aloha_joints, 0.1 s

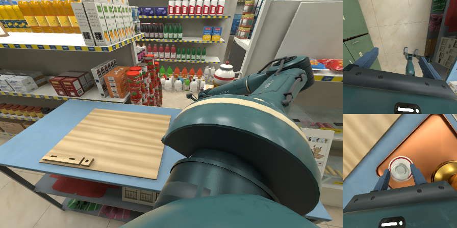R joints 71 115 -108 97 -81 34 -12, 234 -637 886, 34 -8 -94, -21 -98 1, 55. L joints -35 125 35 95 118 -83 24, 452 369 1133, 0 0 -100, 0 -100 0, 110. Torso joints 450. Base. Head -63 38. Camera 69 -77 1391, 36 -70 -62, -89 -46 0
[-0.612, 2.190, 0.612, 1.659, 2.059, -1.442, 0.420, 1.00, 1.231, 2.003, -1.879, 1.700, -1.414, 0.593, -0.201, 0.50, 0.450, 0.000, 0.000, 0.000, -1.098, 0.663]

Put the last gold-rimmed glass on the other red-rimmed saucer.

[-0.612, 2.189, 0.612, 1.659, 2.059, -1.442, 0.420, 1.00, 1.227, 2.014, -1.859, 1.710, -1.414, 0.610, -0.200, 0.50, 0.450, 0.000, 0.000, 0.000, -1.096, 0.663]
